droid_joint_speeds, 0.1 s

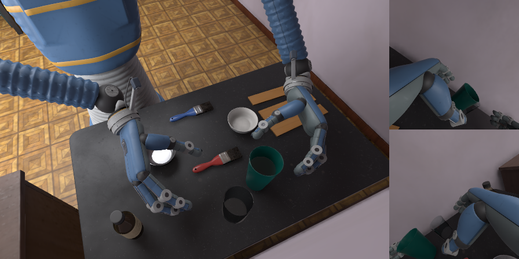R joints 87 8 60 83 7 55 5, 861 146 130, 50 72 -47, 82 -57 0, 129, tips 27 -3 198, 37 153 200, 7 152 200, -22 153 194. L joints 94 30 0 57 105 -63 -64, 886 425 121, 32 -91 -26, -94 -33 0, 129, tips 27 2 198, 37 -152 199, 7 -152 200, -22 -153 194. Torso joints 241. Camera 1093 90 722, -52 19 -83, 39 92 -4

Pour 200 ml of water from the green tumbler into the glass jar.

[0.00, 0.00, 0.00, 0.00, 0.00, 0.00, 0.00, 0.16, -0.001, 0.010, 0.000, 0.000, 0.000, 0.000, 0.000, -0.012, 0.000, 0.000, 0.000, 0.000, -0.01, -0.01, 0.01, 0.00, 0.01, 0.00, -0.01, 0.18, -0.002, -0.016, -0.008, 0.001, 0.020, 0.000, 0.000, 0.000, 0.000, 0.000, 0.000, 0.000, 0.000]
